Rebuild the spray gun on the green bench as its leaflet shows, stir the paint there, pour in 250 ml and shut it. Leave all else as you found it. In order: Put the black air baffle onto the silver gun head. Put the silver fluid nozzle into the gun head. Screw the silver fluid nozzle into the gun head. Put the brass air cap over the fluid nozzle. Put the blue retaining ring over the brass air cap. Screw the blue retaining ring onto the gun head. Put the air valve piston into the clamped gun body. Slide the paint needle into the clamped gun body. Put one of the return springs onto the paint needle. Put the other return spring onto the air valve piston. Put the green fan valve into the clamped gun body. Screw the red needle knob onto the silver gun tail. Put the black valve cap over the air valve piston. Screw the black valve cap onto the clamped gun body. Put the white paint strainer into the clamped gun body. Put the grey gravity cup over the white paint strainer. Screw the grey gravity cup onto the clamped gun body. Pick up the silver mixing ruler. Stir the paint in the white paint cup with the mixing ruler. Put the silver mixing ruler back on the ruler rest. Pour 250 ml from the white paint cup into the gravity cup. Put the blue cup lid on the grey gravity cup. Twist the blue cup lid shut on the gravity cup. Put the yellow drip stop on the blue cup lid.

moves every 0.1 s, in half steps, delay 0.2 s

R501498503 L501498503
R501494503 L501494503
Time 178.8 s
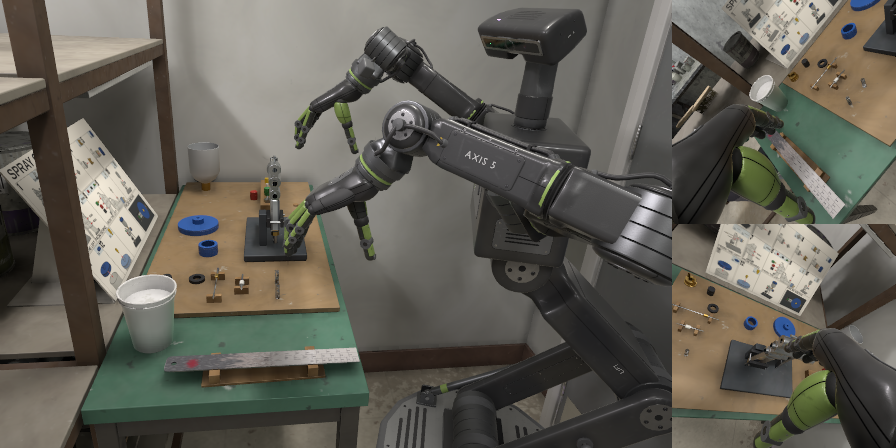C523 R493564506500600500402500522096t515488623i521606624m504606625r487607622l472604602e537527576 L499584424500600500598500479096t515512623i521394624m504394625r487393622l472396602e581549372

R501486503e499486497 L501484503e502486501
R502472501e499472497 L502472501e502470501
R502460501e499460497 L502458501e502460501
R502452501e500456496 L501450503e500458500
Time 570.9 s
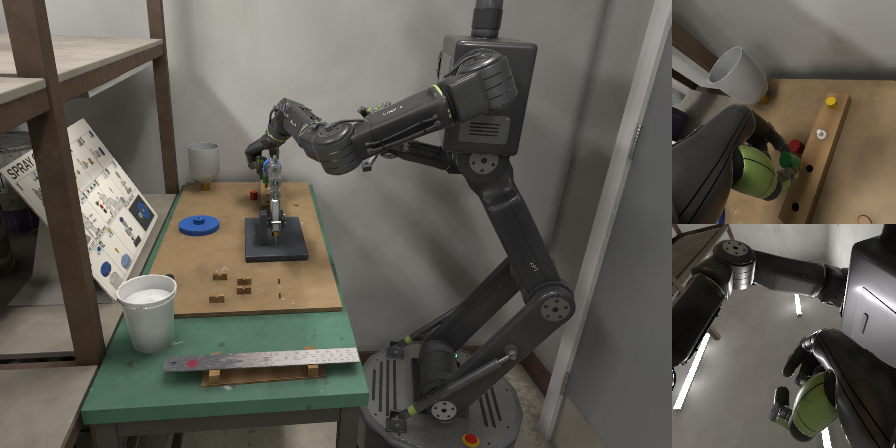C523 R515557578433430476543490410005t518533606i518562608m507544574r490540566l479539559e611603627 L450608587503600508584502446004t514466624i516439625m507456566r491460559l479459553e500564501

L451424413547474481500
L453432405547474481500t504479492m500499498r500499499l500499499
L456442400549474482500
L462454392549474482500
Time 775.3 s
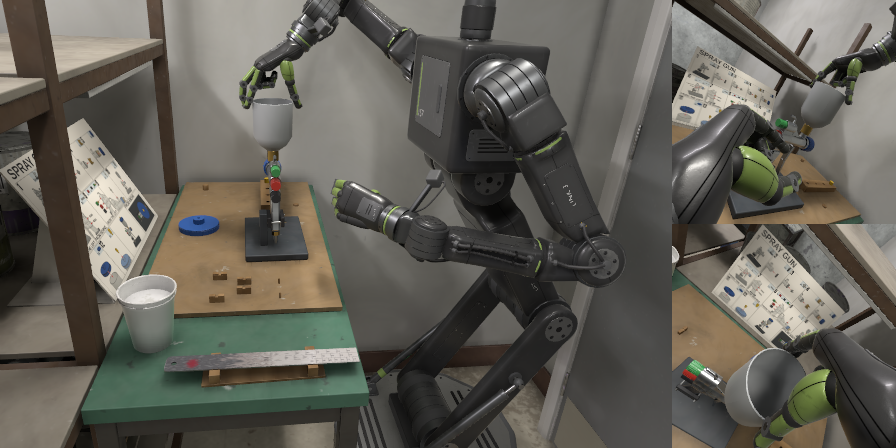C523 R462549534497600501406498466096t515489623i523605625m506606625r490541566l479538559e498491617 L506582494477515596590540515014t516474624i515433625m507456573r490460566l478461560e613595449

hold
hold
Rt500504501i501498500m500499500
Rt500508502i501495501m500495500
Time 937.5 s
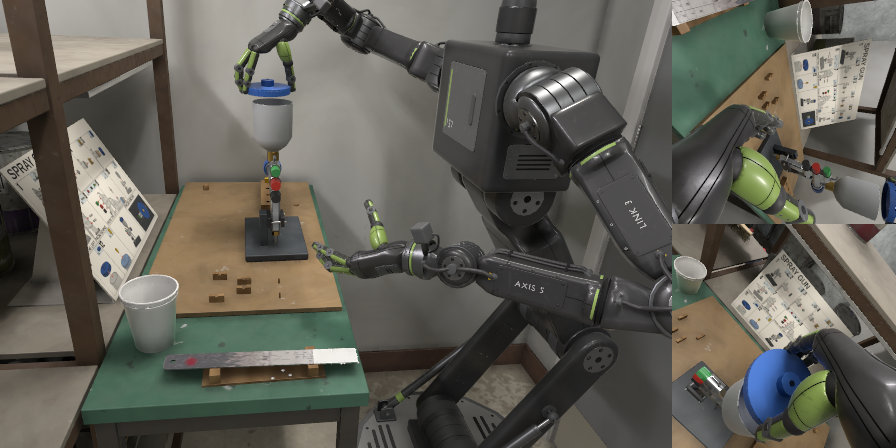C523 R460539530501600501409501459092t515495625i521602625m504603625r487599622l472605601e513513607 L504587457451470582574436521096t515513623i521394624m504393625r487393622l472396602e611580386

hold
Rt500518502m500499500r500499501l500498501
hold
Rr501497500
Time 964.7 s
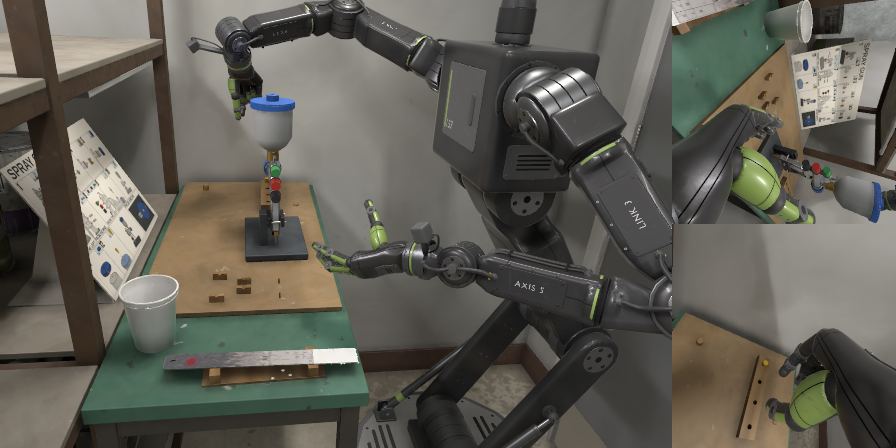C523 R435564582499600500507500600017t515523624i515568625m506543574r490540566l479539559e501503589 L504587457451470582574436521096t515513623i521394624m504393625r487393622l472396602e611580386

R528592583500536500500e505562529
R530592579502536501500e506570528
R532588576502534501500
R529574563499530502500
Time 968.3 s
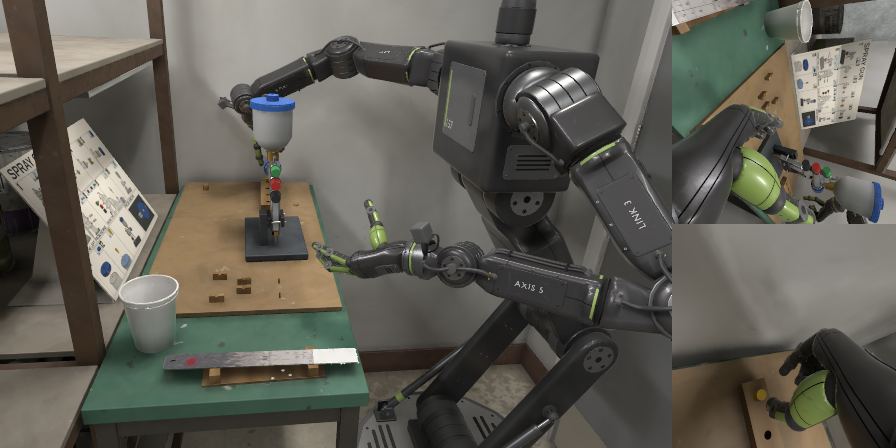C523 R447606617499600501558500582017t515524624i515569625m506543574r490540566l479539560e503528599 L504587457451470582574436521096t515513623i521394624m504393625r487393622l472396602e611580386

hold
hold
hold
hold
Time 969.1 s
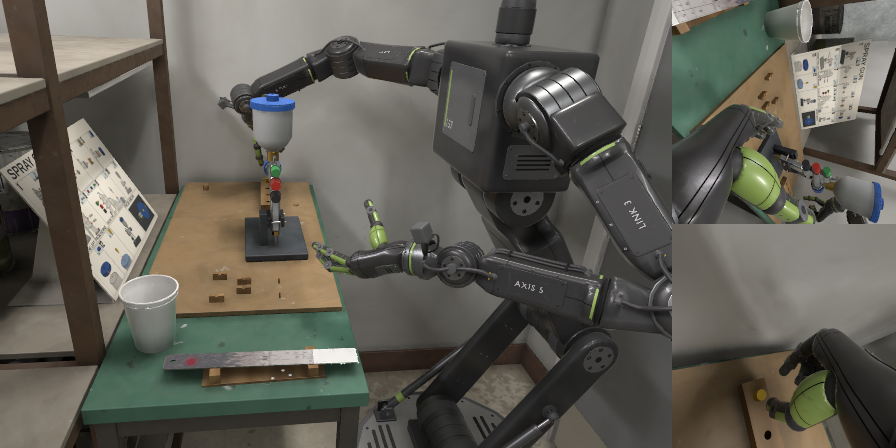C523 R447606617499600501558500582017t515524624i515569625m506543574r490540566l479539560e503528599 L504587457451470582574436521096t515513623i521394624m504393625r487393622l472396602e611580386

hold
hold
hold
hold
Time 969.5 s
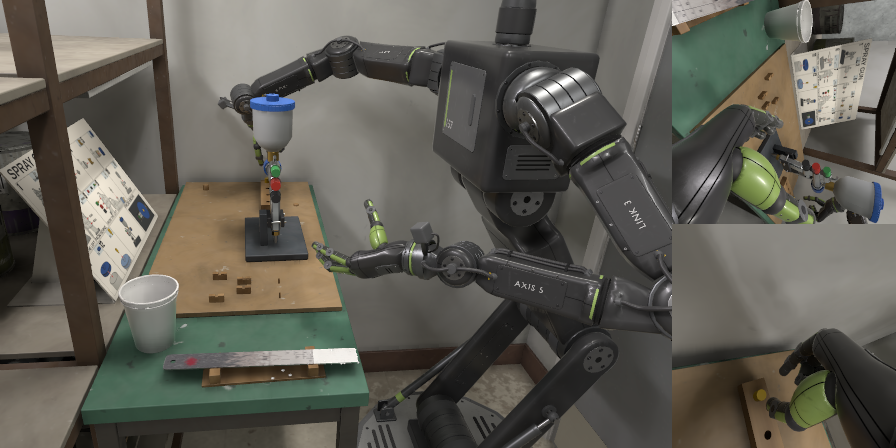C523 R447606617499600501558500582017t515524624i515569625m506543574r490540566l479539560e503528599 L504587457451470582574436521096t515513623i521394624m504393625r487393622l472396602e611580386

hold
hold
hold
hold
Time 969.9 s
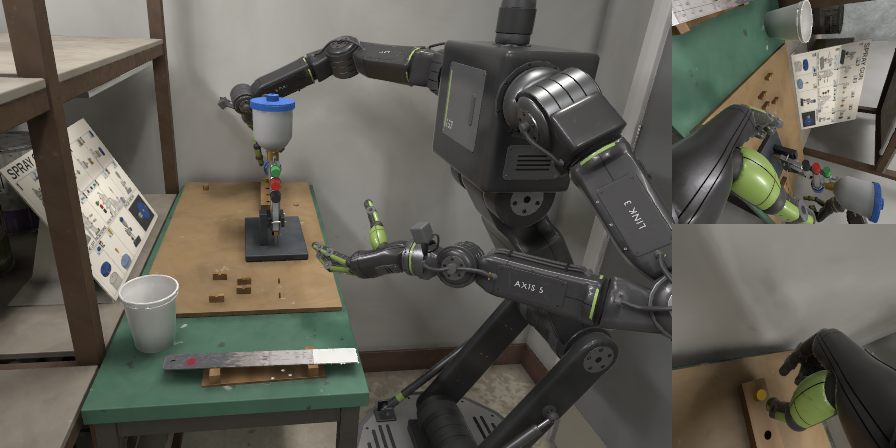C523 R447606617499600501558500582017t515524624i515569625m506543574r490540566l479539560e503528599 L504587457451470582574436521096t515513623i521394624m504393625r487393622l472396602e611580386

hold
hold
hold
hold
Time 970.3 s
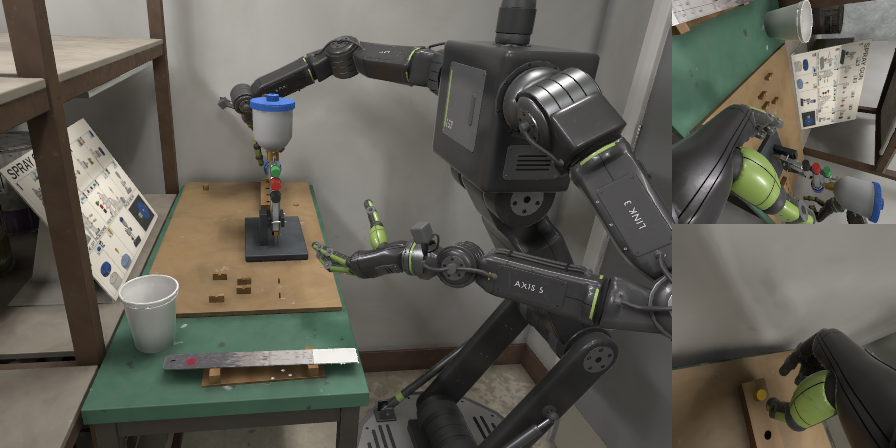C523 R447606617499600501558500582017t515524624i515569625m506543574r490540566l479539560e503528599 L504587457451470582574436521096t515513623i521394624m504393625r487393622l472396602e611580386

hold
hold
hold
hold
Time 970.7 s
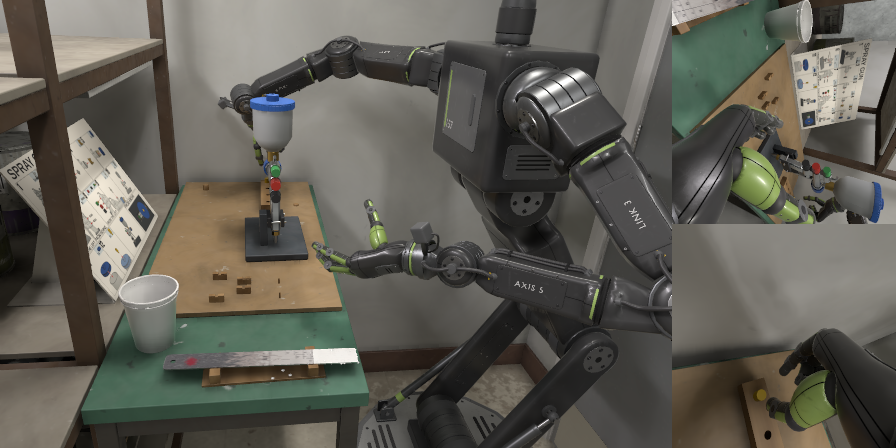C523 R447606617499600501558500582017t515524624i515569625m506543574r490540566l479539560e503528599 L504587457451470582574436521096t515513623i521394624m504393625r487393622l472396602e611580386

hold
hold
hold
hold
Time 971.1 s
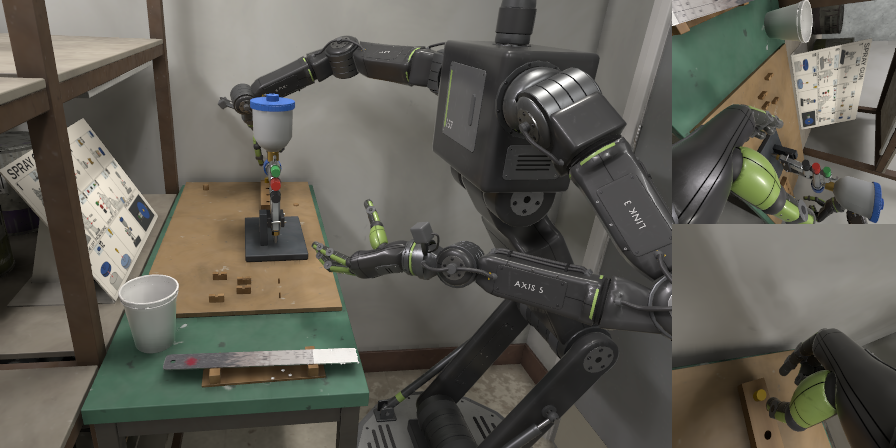C523 R447606617499600501558500582017t515524624i515569625m506543574r490540566l479539560e503528599 L504587457451470582574436521096t515513623i521394624m504393625r487393622l472396602e611580386

hold
hold
hold
hold
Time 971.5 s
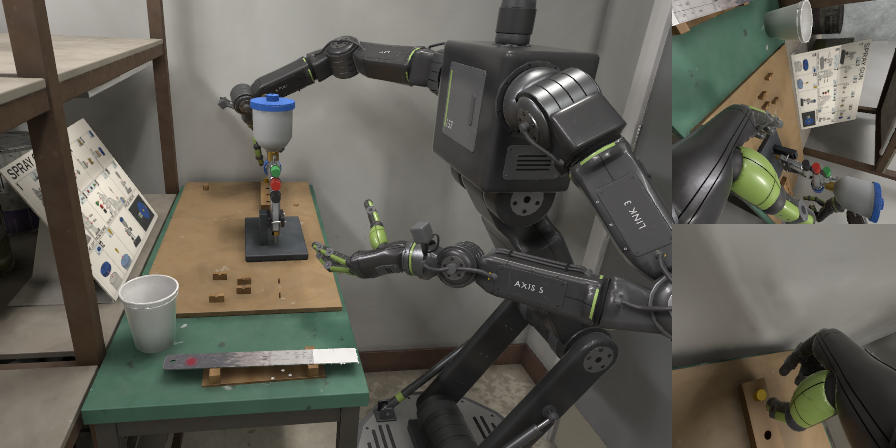C523 R447606617499600501558500582017t515524624i515569625m506543574r490540566l479539560e503528599 L504587457451470582574436521096t515513623i521394624m504393625r487393622l472396602e611580386

hold
hold
hold
hold
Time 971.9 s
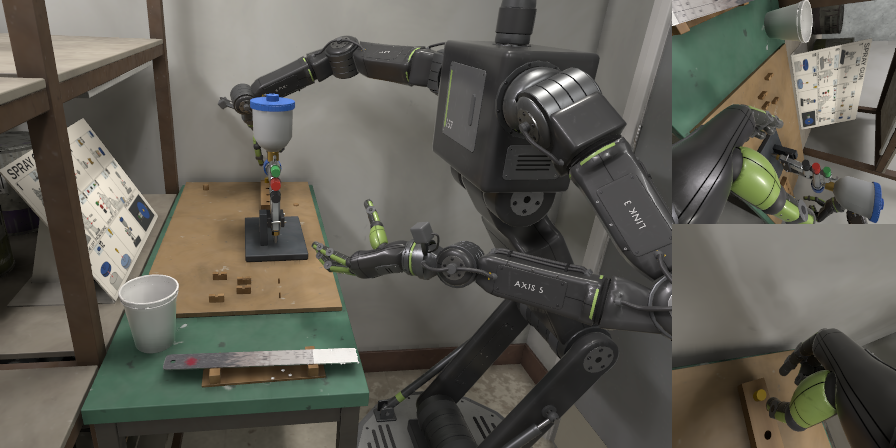C523 R447606617499600501558500582017t515524624i515569625m506543574r490540566l479539560e503528599 L504587457451470582574436521096t515513623i521394624m504393625r487393622l472396602e611580386

hold
hold
hold
hold
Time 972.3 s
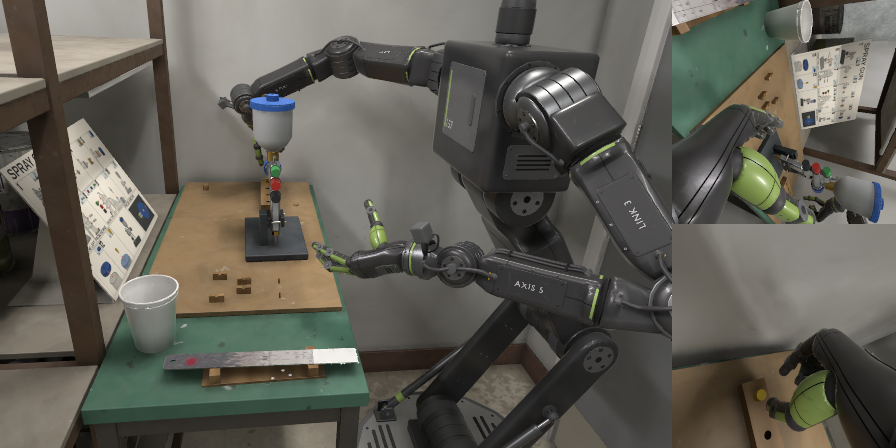C523 R447606617499600501558500582017t515524624i515569625m506543574r490540566l479539560e503528599 L504587457451470582574436521096t515513623i521394624m504393625r487393622l472396602e611580386

hold
hold
hold
hold
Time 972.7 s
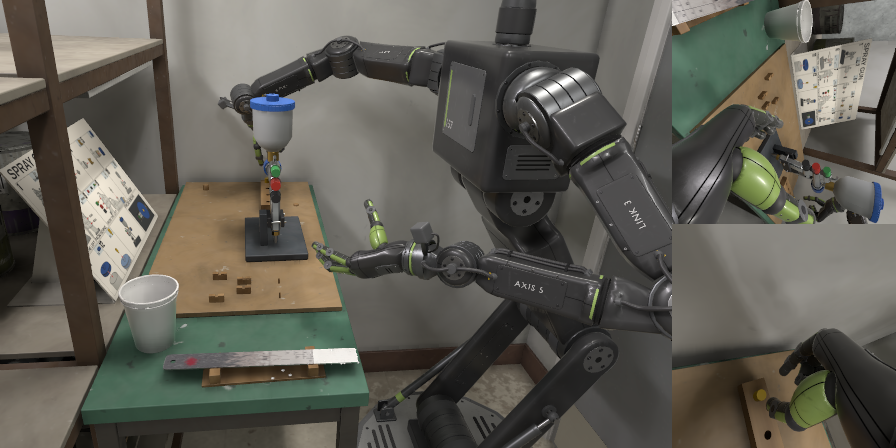C523 R447606617499600501558500582017t515524624i515569625m506543574r490540566l479539560e503528599 L504587457451470582574436521096t515513623i521394624m504393625r487393622l472396602e611580386

hold
hold
hold
hold
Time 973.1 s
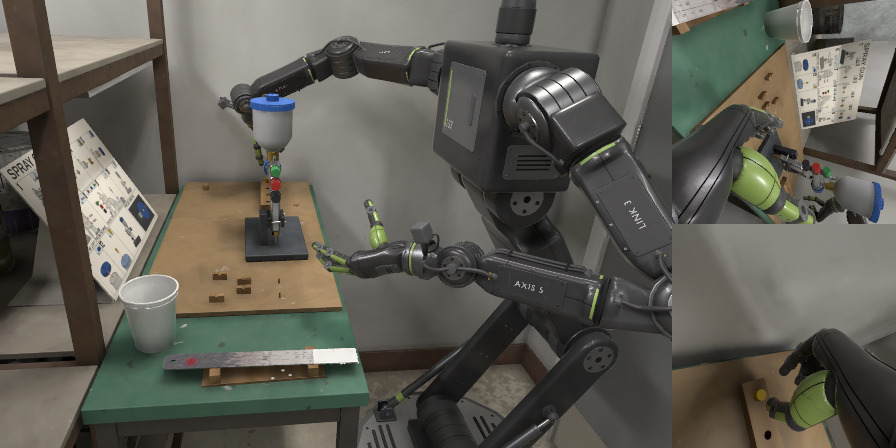C523 R447606617499600501558500582017t515524624i515569625m506543574r490540566l479539560e503528599 L504587457451470582574436521096t515513623i521394624m504393625r487393622l472396602e611580386

R504512497
R504526496
R504536496498500499500
R504542496
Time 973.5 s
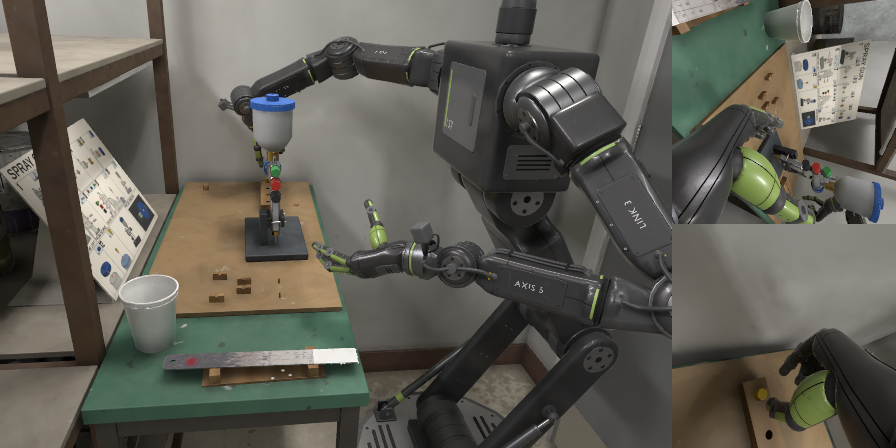C523 R447608617499600501558500582017t515524624i515569625m506543574r490540566l479539560e502529599 L504587457451470582574436521096t515513623i521394624m504393625r487393622l472396602e611580386

R504540497
R501532498
R501524498
R503516499
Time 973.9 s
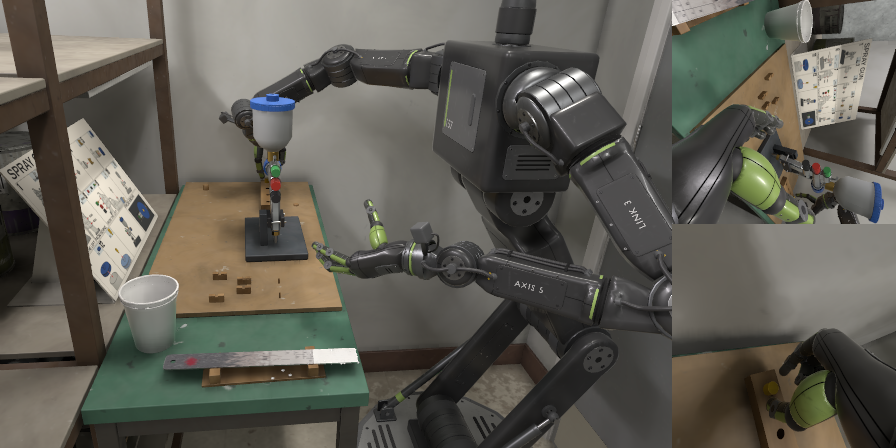C523 R448617617500600500558500582017t515524624i515569625m506543574r490540566l479539560e501533597 L504587457451470582574436521096t515513623i521394624m504393625r487393622l472396602e611580386

R503506499
R503500499
hold
hold
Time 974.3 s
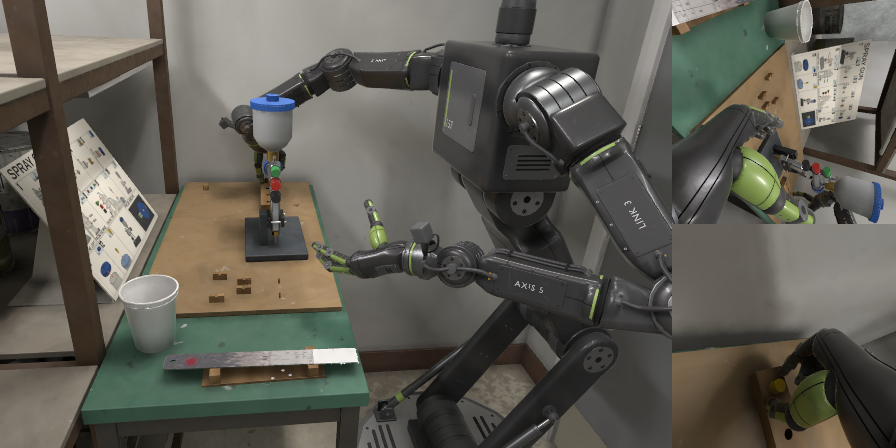C523 R447620617500600500558500582017t515524624i515569625m506543574r490540566l479539560e500536595 L504587457451470582574436521096t515513623i521394624m504393625r487393622l472396602e611580386

hold
hold
Ri499500501
hold
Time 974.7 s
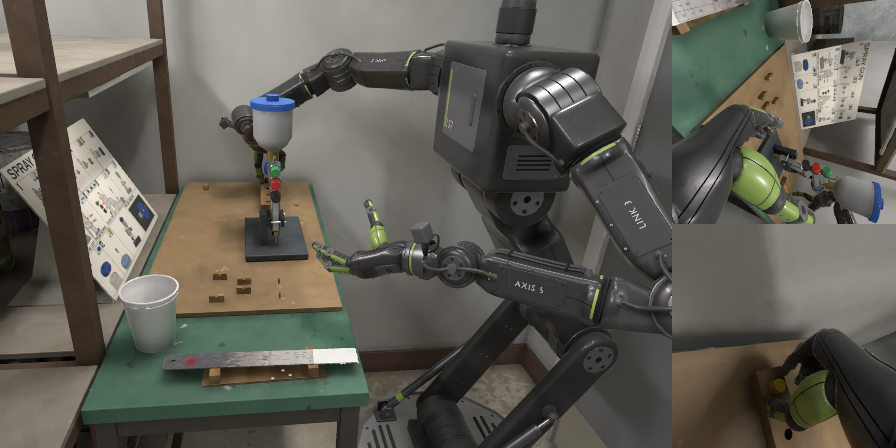C523 R447620617500600500558500582017t515524624i515569625m506543574r490540566l479539560e500536595 L504587457451470582574436521096t515513623i521394624m504393625r487393622l472396602e611580386

hold
hold
Ri499501500
hold
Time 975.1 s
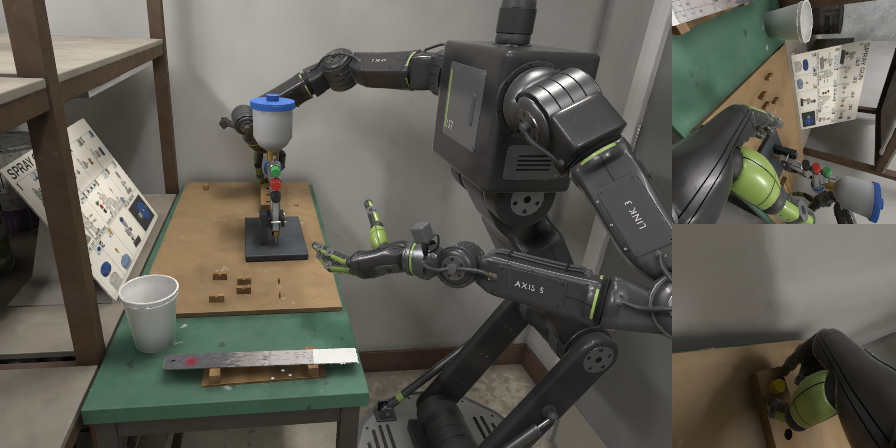C523 R447620617500600500558500582017t515524624i515569626m506543574r490540566l479539560e500536595 L504587457451470582574436521096t515513623i521394624m504393625r487393622l472396602e611580386

hold
hold
hold
hold
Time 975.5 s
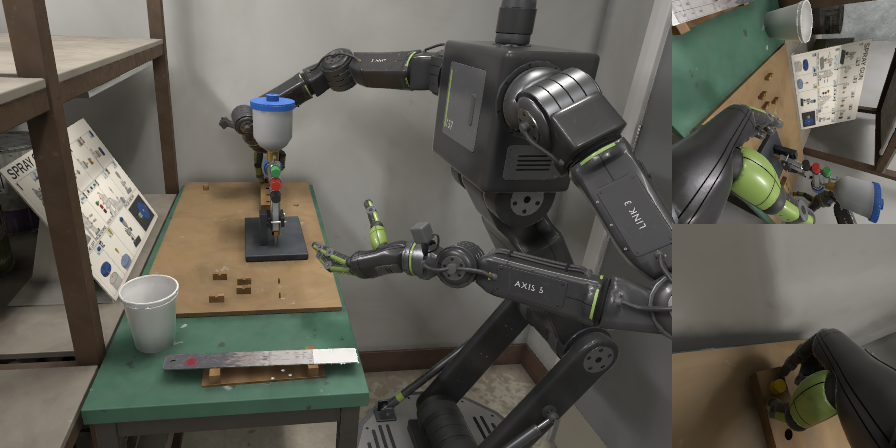C523 R447620617500600500558500582017t515524624i515569626m506543574r490540566l479539560e500536595 L504587457451470582574436521096t515513623i521394624m504393625r487393622l472396602e611580386

Ri500501499
hold
hold
Ri500501500
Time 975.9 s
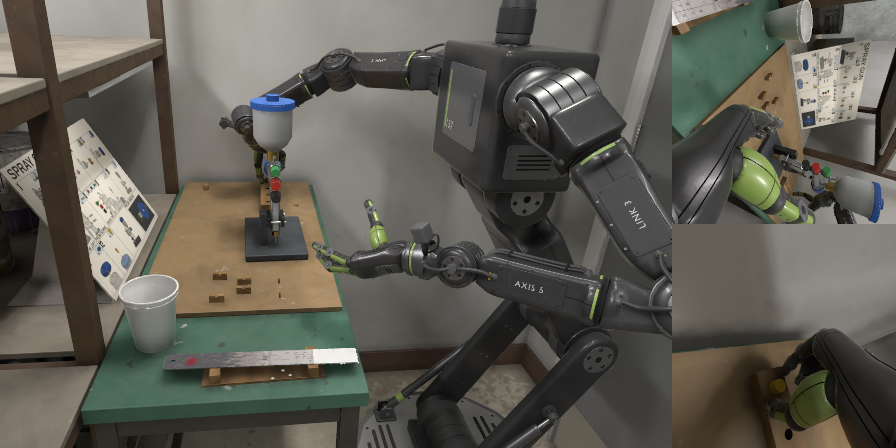C523 R447620617500600500558500582017t515524624i515569625m506543574r490540566l479539560e500536595 L504587457451470582574436521096t515513623i521394624m504393625r487393622l472396602e611580386

Rt501507499i501494499m500500499r500500499l500500499
Rt501515497i502486497m500500497r500500497l501500497
Rt502521494i503479494
Rt501518495i502483495m500500497r500500497l501501497
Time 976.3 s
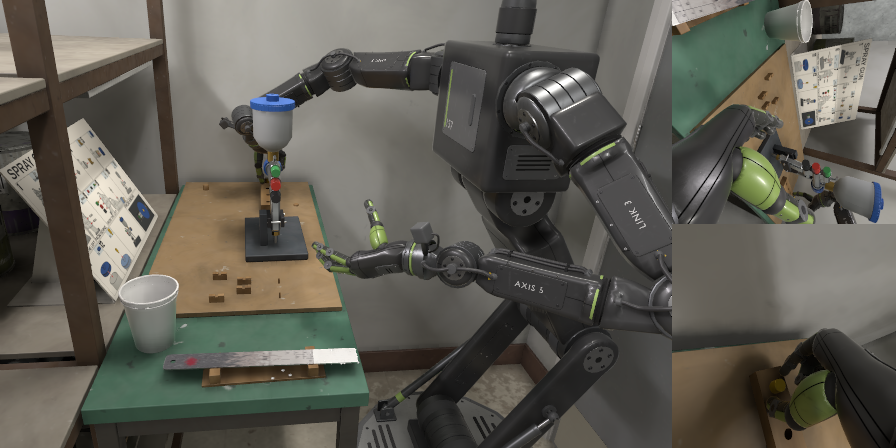C523 R448620617500600500558500582012t516528624i516567624m506543574r490540565l478539559e500536595 L504587457451470582574436521096t515513623i521394624m504393625r487393622l472396602e611580386

Rt501515495m500500497r500500497l501500497
R501484498t501509498i501492498m500500497r500500497l500500498
R501464498t500503499i500497499m500500497r500500497l500500498
R499440493500490500500m500500497r500500497l500500498
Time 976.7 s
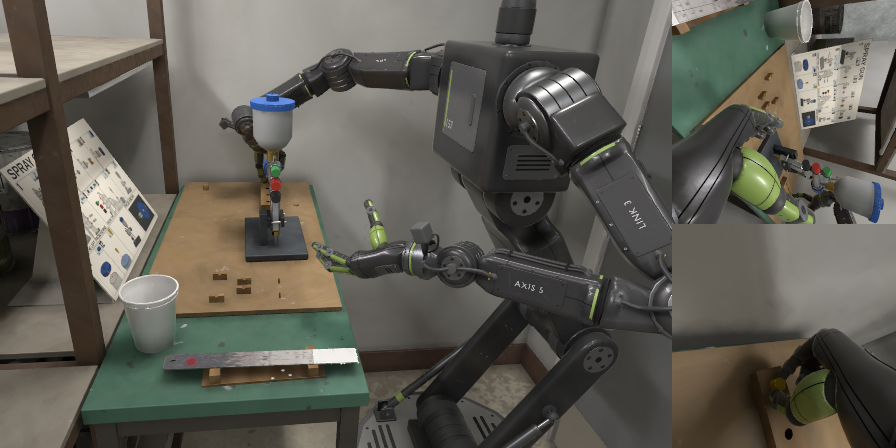C523 R448620616500600500558500582002t516534623i516560624m507543569r490540561l479539555e500536595 L504587457451470582574436521096t515513623i521394624m504393625r487393622l472396602e611580386

R494420481500474500500t500506499i500494499m500500497l500501498
R487406462500460500500t501506499i501494499m500500497r500501498l500501498
R485396448500454500500t501509498i501492498
R487392436500452500500t502511497i502489497m500501498l500501499
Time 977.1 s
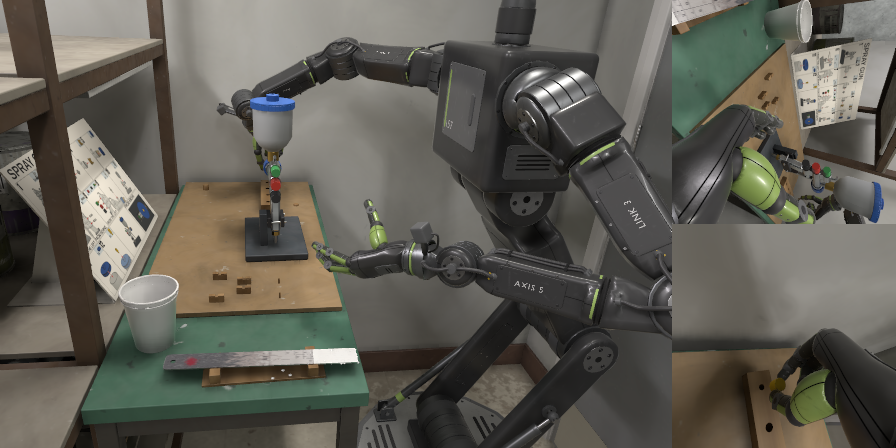C523 R446607614500600500547500588003t515534623i516560624m507543566r490540558l479540553e503529599 L504587458452470582574436521096t515513623i521394624m504393625r487393622l472396602e611580386

R491392428500450500500t501513496i502487496r499501499l500501499
R493396425500450500500t502514495i503485495m500501499
R497398420500452500500t502517494i503483493r500501499
R504402419500452500500t502518493r500502499
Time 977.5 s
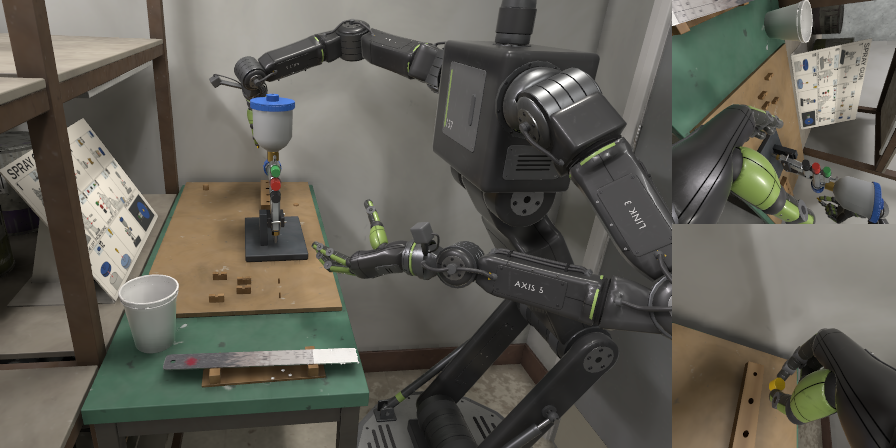C523 R443584600500600500512500599003t515534623i516560625m507544563r490541557l478541551e508518603 L504587457452470582574436521096t515513623i521394624m504393625r487393622l472396602e611580386

R509404415500450500500t502520493i503481492
R514406413500450500500e512456495
R517408410500452500500
R521412408498452499500
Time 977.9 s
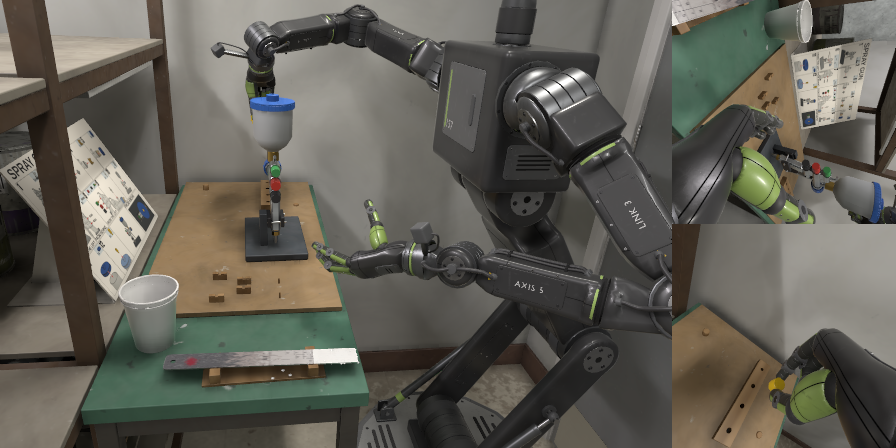C523 R444566585499600500480500598002t516535623i517559624m507545563r490543556l478541551e511509604 L504587457452470582574436521096t515513623i521394624m504393625r487393622l472396602e611580386

R526416408498450499500
R533420407500450500500
R536426404500448500500t504517494i500483493
R542432402498448499500t505519493i500481492e505462480
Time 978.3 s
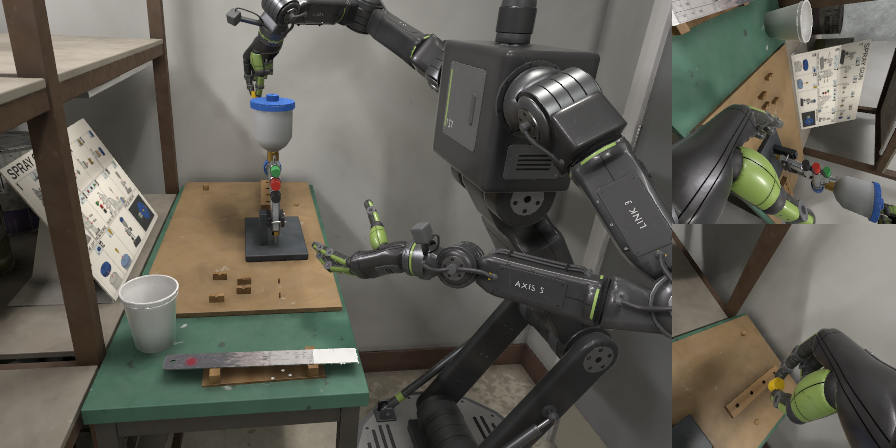C523 R448547565500600500446500584002t514535623i519559625m507545563r490543556l478541551e513500601 L504587457452470582574436521096t515513623i521394624m504393625r487393622l472396602e611580386

R545438404498448499500e506462479
R542454416500452500500
R535476435500460500500
R523498458498470499500
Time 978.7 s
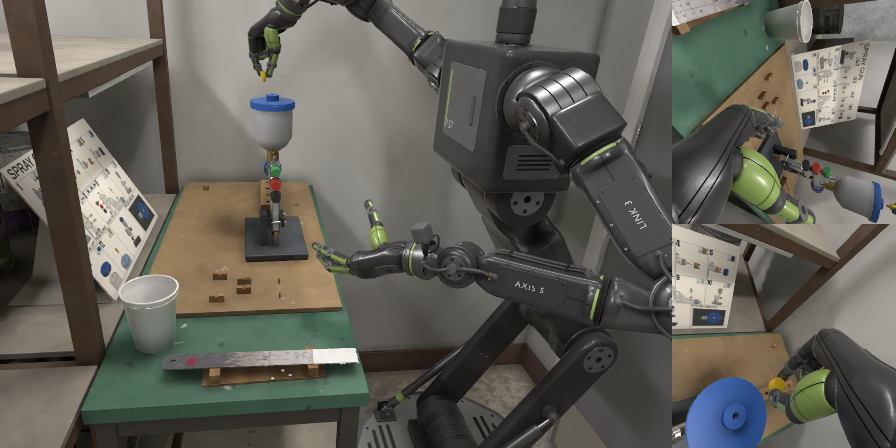C523 R457531542499600500416499554002t516535624i516559624m507545563r490543556l478541551e514492597 L504587457451470582574436521096t515513623i521394624m504393625r487393622l472396602e611580386

R512516479498480499500t502517494i503483494
R506518492498488499500t501511497i502490497
R503508499t500507498i501493498m500501499
hold
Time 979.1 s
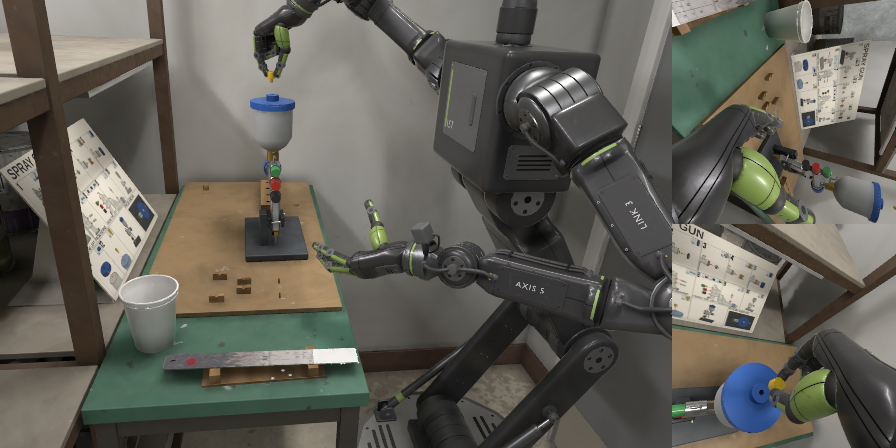C523 R462532534500600500407500536002t517535624i516559625m507545563r490543556l478541551e513492596 L504587457451470582574436521096t515513623i521394624m504393625r487393622l472396602e611580386

hold
hold
hold
hold
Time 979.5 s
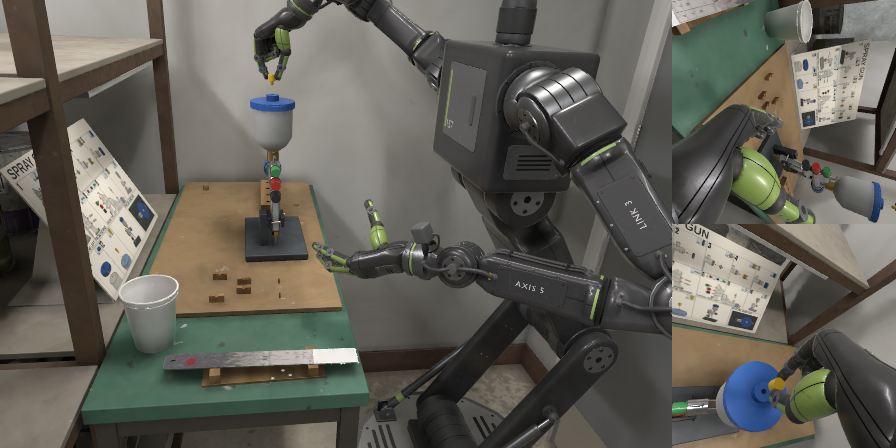C523 R462533534500600500406500535004t516534624i516560625m507546562r490543556l478541551e513492597 L504587457452470582574436521096t515513623i521394624m504393625r487393622l472396602e611580386

hold
hold
hold
hold
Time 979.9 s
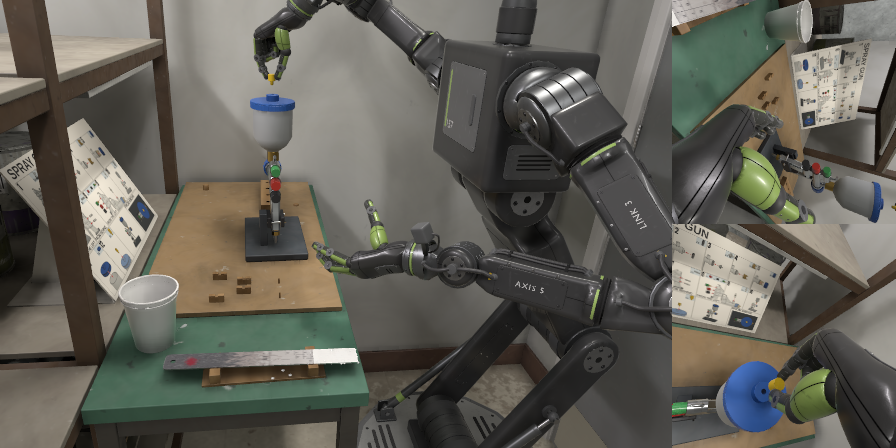C523 R462533534500600499406500535004t516534624i516560625m507546562r490543556l478541551e513492597 L504587457451470582574436521096t515513623i521394624m504393625r487393622l472396602e611580386

hold
hold
hold
hold
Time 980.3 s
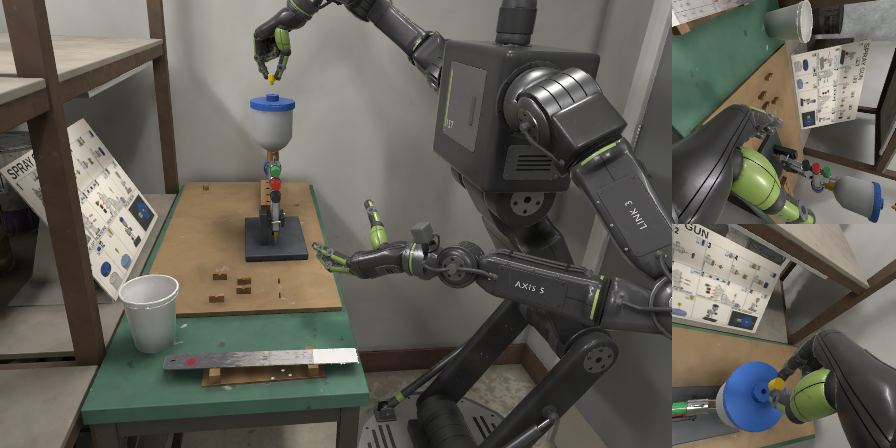C523 R462533534500600500406500535004t516534624i516560625m507546562r490543556l478541551e513492597 L504587457451470582574436521096t515513623i521394624m504393625r487393622l472396602e611580386

hold
hold
hold
hold
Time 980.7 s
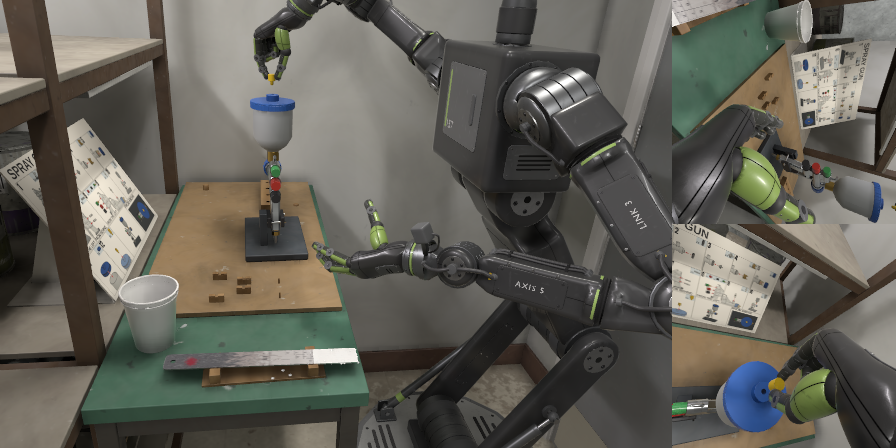C523 R462533534500600500406500535004t516534624i516560625m507546562r490543556l478541551e513492597 L504587457451470582574436521096t515513623i521394624m504393625r487393622l472396602e611580386

hold
hold
hold
hold
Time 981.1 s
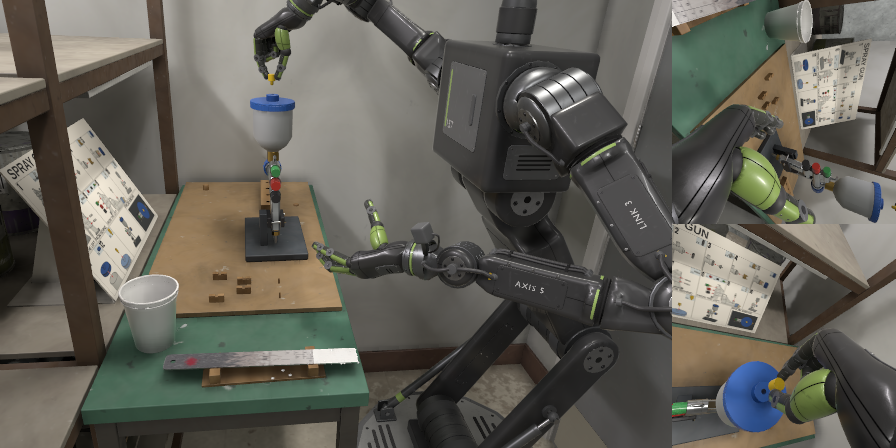C523 R462533534500600500406500535004t516534624i516560625m507546562r490543556l478541551e513492597 L504587457451470582574436521096t515513623i521394624m504393625r487393622l472396602e611580386

R502500501
R504504500497500501500t499508498m500500501
R504506500495500502500
R504508502496500503500
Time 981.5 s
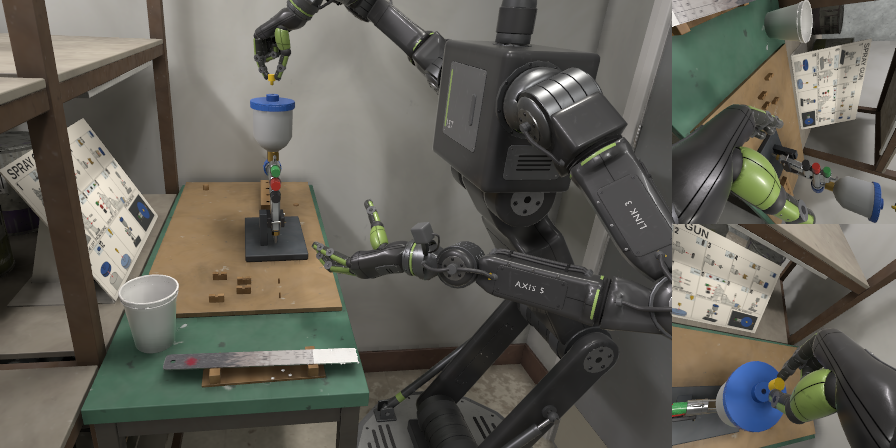C523 R462533534500600499406500535004t516534624i516560625m507546562r490543556l478541551e513492597 L504587457451470582574436521096t515513623i521394624m504393625r487393622l472396602e611580386

R503508504496500503500
R504510502
R503510499
R500506500
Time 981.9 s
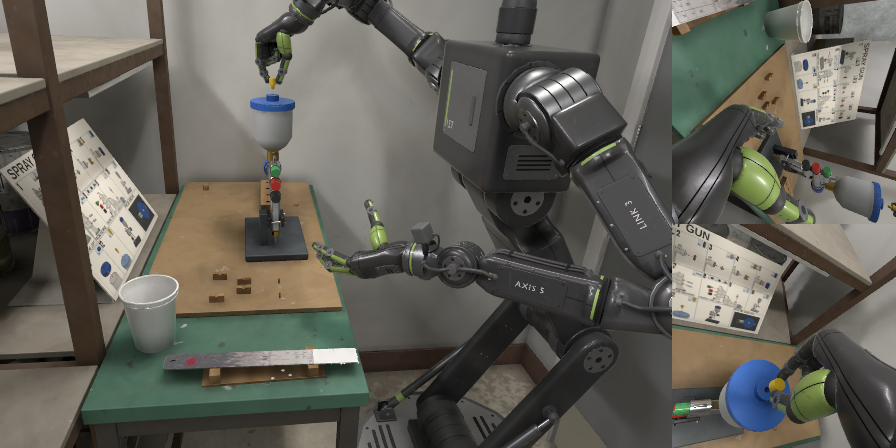C523 R462535534498600496406500535004t515534624i516560625m507546563r490543556l478541551e514494598 L504587457452470582574436521096t515513623i521394624m504393625r487393622l472396602e611580386

R500504500
R502502501
R502502501
R502502501
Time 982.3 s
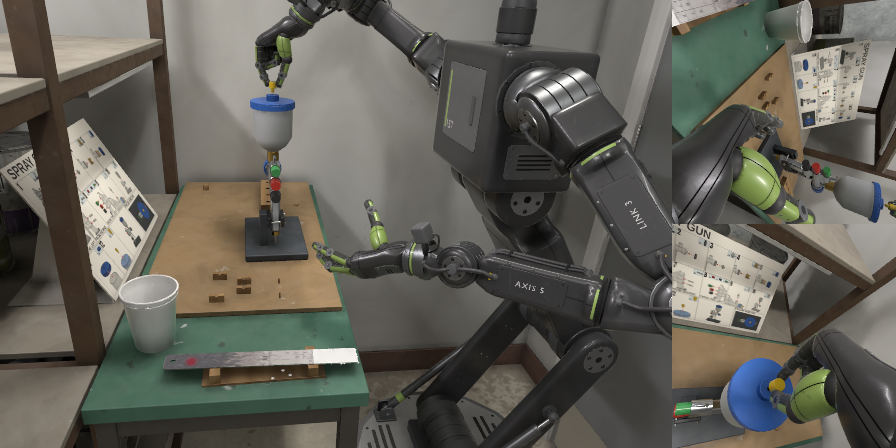C523 R462536534498600496406500535004t515534624i516560625m507546563r490543556l478541551e513495599 L504587457451470582574436521096t515513623i521394624m504393625r487393622l472396602e611580386

R502504501
hold
R502502501
R503502499
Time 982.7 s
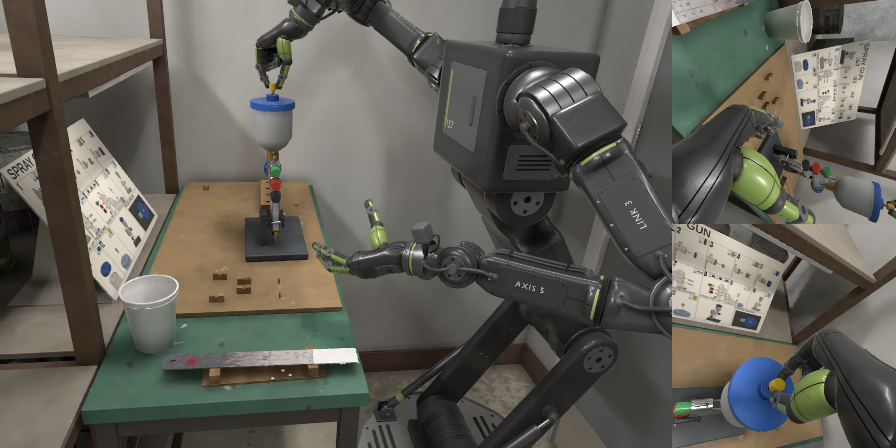C523 R462538534498600496406500535004t515534624i516560625m507546563r490543556l478541551e513495599 L504587457452470582574436521096t515513623i521394624m504393625r487393622l472396602e611580386

R503504499
hold
R502504501
R502504501
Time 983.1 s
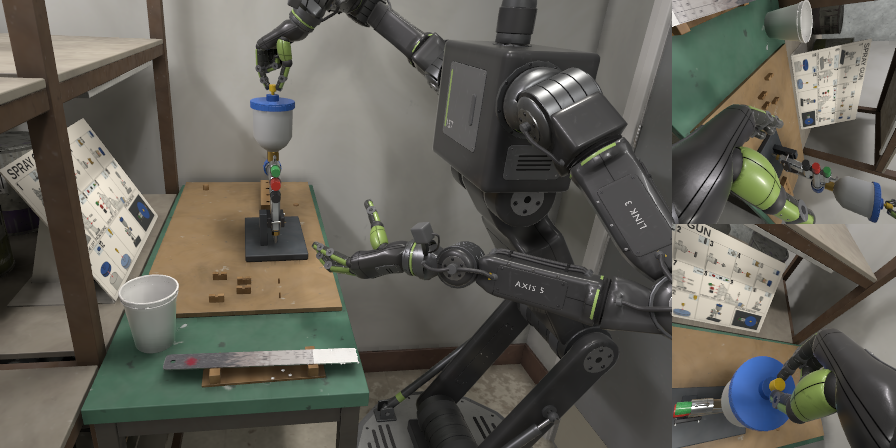C523 R462538534498600496406499535004t515534624i516560625m507546563r490543556l478541551e513496599 L504587457451470582574436521096t515513623i521394624m504393625r487393622l472396602e611580386

R502504501
hold
R503502499
hold
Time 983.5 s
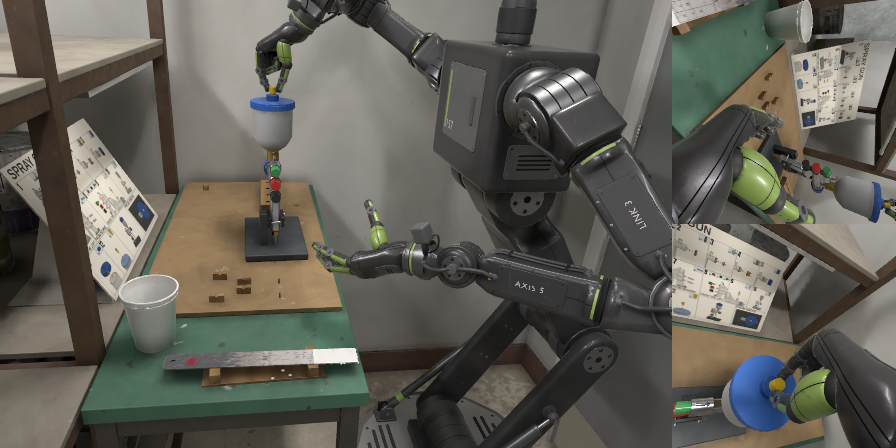C523 R462539534498600496406500535004t515534624i516560625m507546563r490543556l478541551e513496599 L504587457451470582574436521096t515513623i521394624m504393625r487393622l472396602e611580386

Rt502507497i502491497
R502498501
hold
hold
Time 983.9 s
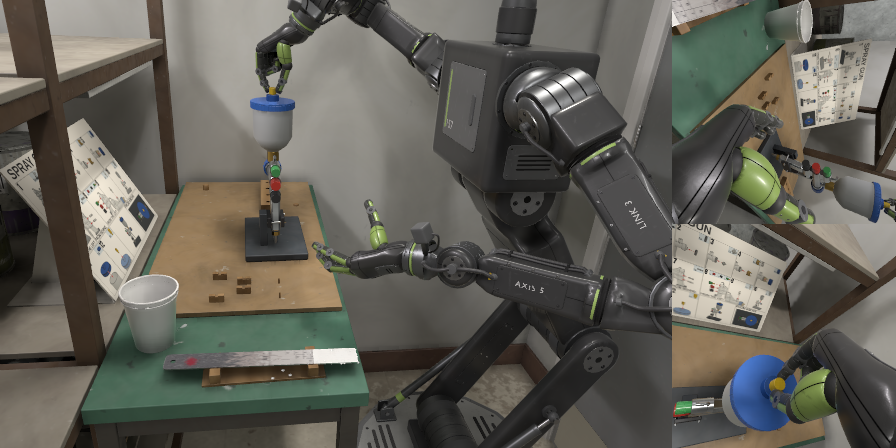C523 R462540534498600496406500535004t515534624i516560625m507546563r490543556l478541551e513496599 L504587457451470582574436521096t515513623i521394624m504393625r487393622l472396602e611580386

R503498499500502500500t501509498i501491497
R503502499500512500500t501513496i501487495
R503508499500522500500t502514496i502486495
R501514498500520500500t502516495i503484494
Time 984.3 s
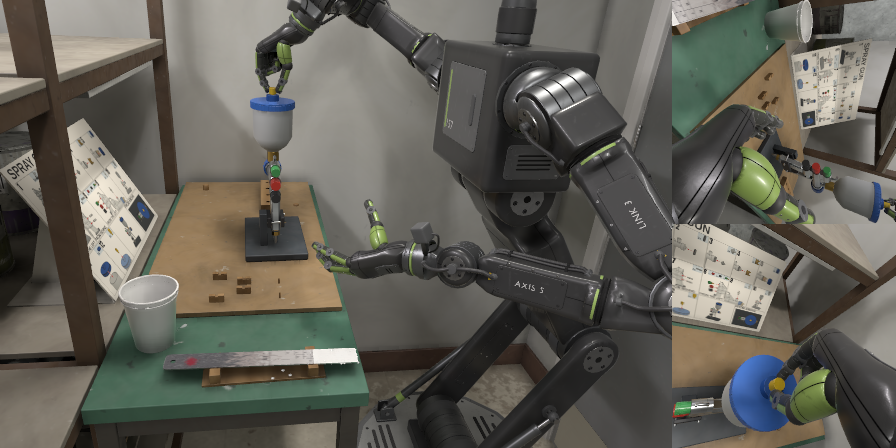C523 R462540534498600496407500536004t515534624i516560624m507546563r490543556l478541551e513496599 L504587457451470582574436521096t515513623i521394624m504393625r487393622l472396602e611580386

R501516498500508500500t503519493i504481493
R502516501501490498500t504522491i504478490
R500516500501474498500t504525490i503474488
R500516500501468498500t505527488i505471486
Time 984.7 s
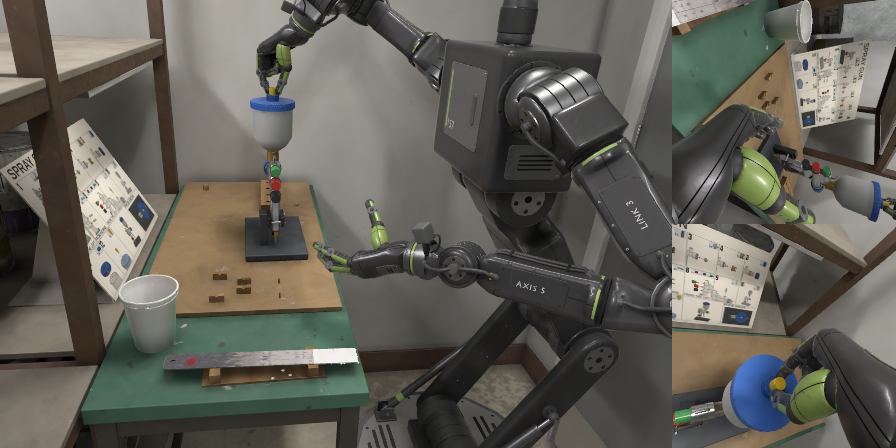C523 R462540534496600496411498545002t515535623i518560625m507546563r490543556l478541551e511495597 L505587457452470582574436520096t515513623i521394624m504393625r487393622l472396602e611580386

R500516500500468496500t505531485i506469484
R500516500500478496500
R501516498501492498500
R501518498501508498500
